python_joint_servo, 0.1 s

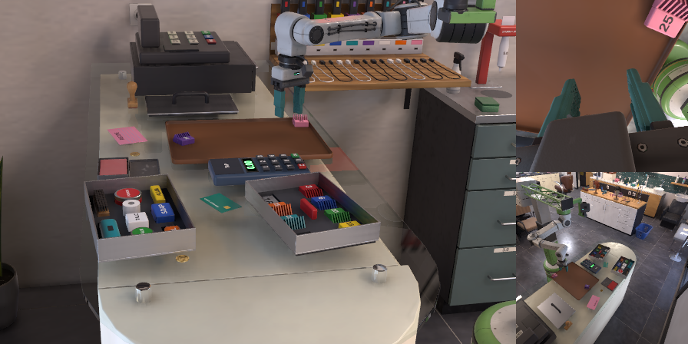R joints 103 79 -98 126 76 -90 88, 627 -322 1075, 0 1 -100, -90 -44 0, 54. Torso joints 586. Base. Camera 1082 1466 1660, -19 -90 -38, -98 19 3
arm.servo_j([1.798, 1.371, -1.713, 2.192, 1.332, -1.569, 1.527])
arm.gripper.move(0.054)
torso.move(0.586)
base.move(0.000, 0.000, 0.000)

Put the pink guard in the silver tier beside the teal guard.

arm.servo_j([1.912, 1.371, -1.697, 2.118, 1.336, -1.571, 1.731])
